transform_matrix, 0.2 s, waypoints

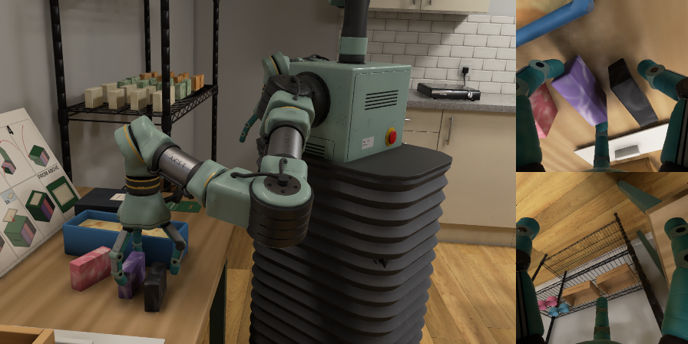R 346 -60 921, 8 6 -99, 36 93 9, 142, tips 0 -82 147, 71 41 147, -71 41 147. L 84 544 828, 0 0 -100, -77 -64 0, 93, tips 0 53 147, 47 -28 146, -48 -28 146. Base. Camera -595 983 1258, 65 -70 -29, -73 -69 4
right matrix: -0.929 0.361 0.083 0.346 0.366 0.929 0.062 -0.060 -0.055 0.088 -0.995 0.921; gripper: 0.142; thumb: 0.000 -0.082 0.147; index: 0.071 0.041 0.147; middle: -0.071 0.041 0.147
left matrix: 0.643 -0.766 -0.001 0.084 -0.766 -0.643 -0.002 0.544 0.001 0.002 -1.000 0.828; gripper: 0.093; thumb: 0.000 0.053 0.147; index: 0.047 -0.028 0.146; middle: -0.048 -0.028 0.146
base: 0.000 0.000 0.000

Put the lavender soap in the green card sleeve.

left matrix: 0.643 -0.766 0.000 0.084 -0.766 -0.643 -0.002 0.544 0.002 0.002 -1.000 0.828; gripper: 0.090; index: 0.043 -0.028 0.146; middle: -0.046 -0.029 0.146
